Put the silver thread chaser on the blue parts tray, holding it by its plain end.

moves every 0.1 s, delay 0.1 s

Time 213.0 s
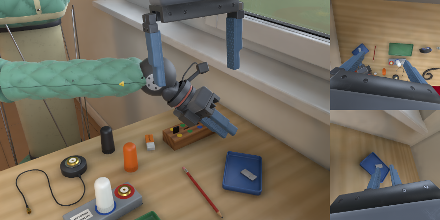C532 R537609395578561487542433438026e368577420 L512551351510598485409503459110e518530482

done
